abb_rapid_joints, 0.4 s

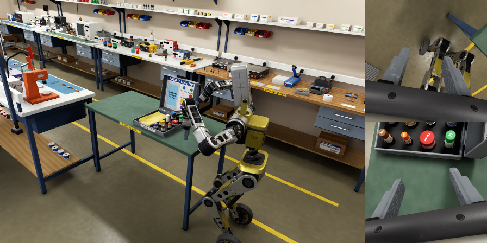R joints 116 52 -90 125 82 -84 68, 442 -164 237, 58 6 -81, 10 -99 0, 70. L joints 146 79 -109 120 118 -115 61, 291 339 251, 0 0 -100, 26 -97 0, 51. Torso joints 317. Base. Camera -231 1607 1019, 36 -82 -44, -90 -42 5
T_ROB_R: MoveAbsJ [116.4,52.3,-89.8,124.8,82.4,-84.1,68.0], vmax, fine, tool0;
T_ROB_R: g_MoveTo 70.1;
T_ROB_L: MoveAbsJ [145.6,78.8,-109.2,120.0,118.1,-115.0,60.7], vmax, fine, tool0;
T_ROB_L: g_MoveTo 50.5;
Set_torso [317.4];
Set_base [0.0,0.0,0.0];

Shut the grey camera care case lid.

T_ROB_R: MoveAbsJ [116.6,62.4,-91.9,132.5,70.5,-78.3,70.2], vmax, fine, tool0;
T_ROB_R: g_MoveTo 75.1;
T_ROB_L: MoveAbsJ [145.7,78.7,-109.2,119.9,118.2,-115.1,60.7], vmax, fine, tool0;
